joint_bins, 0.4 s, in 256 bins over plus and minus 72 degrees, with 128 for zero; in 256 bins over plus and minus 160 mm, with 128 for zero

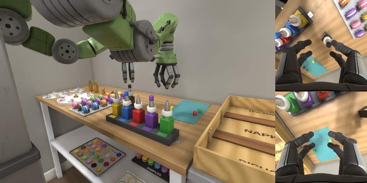R joints -12 -25 79 58 120 149 61, 454 -117 1032, -1 0 -100, 33 94 0, 37, tips 19 -27 146, 18 27 147, -18 26 146, -18 -26 146. L joints -15 -27 78 65 112 157 -4, 436 101 1045, 0 0 -100, 66 75 0, 52, tips 19 34 146, 18 -34 146, -18 -34 146, -18 34 146. Torso joints 835. Base. Camera -116 -425 1170, 74 62 -25, 63 -77 -4

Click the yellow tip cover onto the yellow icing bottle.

129 176 88 104 149 98 130 76 128 128 128 128 128 128 128 128 128 128 128 128 128 127 129 128 128 128 128 108 128 128 128 128 128 128 128 128 128 128 128 128 127 128 128 128
